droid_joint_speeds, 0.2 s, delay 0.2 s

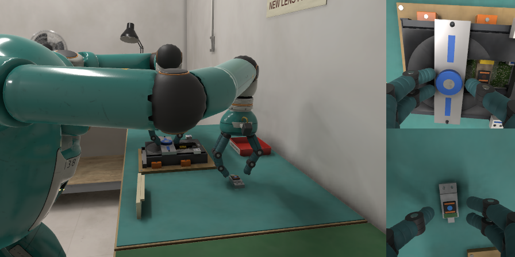R joints 104 44 -66 84 88 -97 -120, 547 -83 37, -3 -2 -100, -100 -4 3, 39, tips 0 -29 145, 12 27 147, -12 27 147. L joints 101 56 -62 123 -83 96 94, 385 96 64, -4 0 -100, 100 8 -4, 37, tips 0 27 145, 12 -27 146, -12 -27 146. Torso joints 407. Base. Camera 372 -767 324, 10 96 -26, 99 -10 0

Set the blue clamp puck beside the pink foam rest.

[0.00, 0.00, 0.00, 0.00, 0.00, 0.00, 0.00, 0.65, 0.000, 0.000, 0.000, 0.000, 0.000, 0.000, 0.000, 0.000, 0.000, 0.00, 0.00, 0.00, 0.00, 0.00, 0.00, 0.00, 0.67, 0.000, 0.000, 0.000, 0.000, 0.000, 0.000, 0.000, 0.000, 0.000, 0.000, 0.000, 0.000, 0.00]
